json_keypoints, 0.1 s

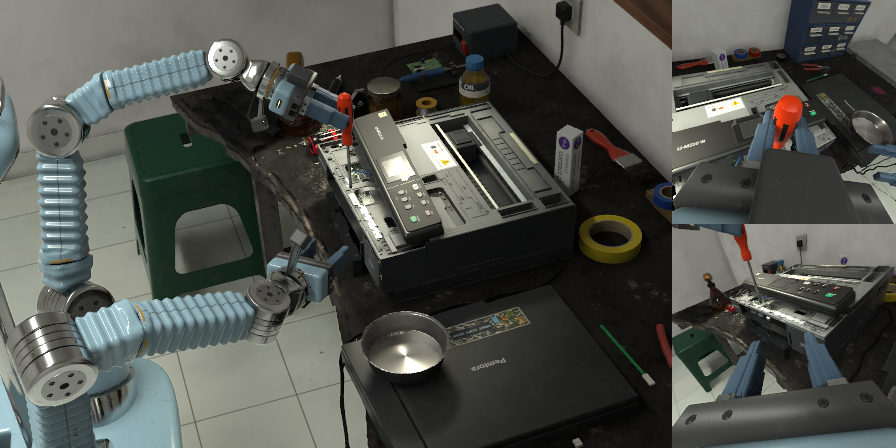R 511 4 164, 57 79 -24, 81 -59 0, 48. L 591 216 285, 81 -43 -40, -47 -88 0, 24. Camera 339 -1365 1298, 11 78 -62, 98 -19 -7
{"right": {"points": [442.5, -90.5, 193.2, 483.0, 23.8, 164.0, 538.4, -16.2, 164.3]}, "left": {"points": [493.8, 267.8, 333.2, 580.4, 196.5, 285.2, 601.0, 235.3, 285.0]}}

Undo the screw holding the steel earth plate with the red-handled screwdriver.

{"right": {"points": [442.7, -90.4, 193.0, 483.2, 23.9, 163.7, 538.7, -16.2, 164.0]}, "left": {"points": [523.6, 307.0, 328.1, 583.0, 213.0, 281.7, 599.1, 225.4, 281.6]}}
